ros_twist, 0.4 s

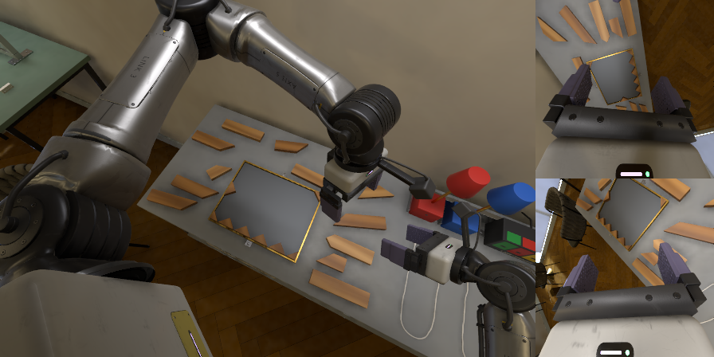R 499 -20 374, -16 75 -64, 91 -13 -39, 94. L 422 107 482, -1 -30 -96, -100 -8 3, 94. Base. Head 56 63. Camera 195 52 901, 25 37 -89, 83 -56 0

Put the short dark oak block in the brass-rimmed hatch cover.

right_twist: {linear: {x: 0.000, y: 0.000, z: 0.000}, angular: {x: 0.00, y: 0.00, z: 0.00}}
right_gripper: {position: 0.094}
left_twist: {linear: {x: 0.010, y: 0.016, z: -0.002}, angular: {x: 0.07, y: -0.04, z: -0.03}}
left_gripper: {position: 0.094}
cmd_vel: {linear: {x: 0.000, y: 0.000}, angular: {z: 0.000}}
head: {pan: 0.00, tilt: 0.00}
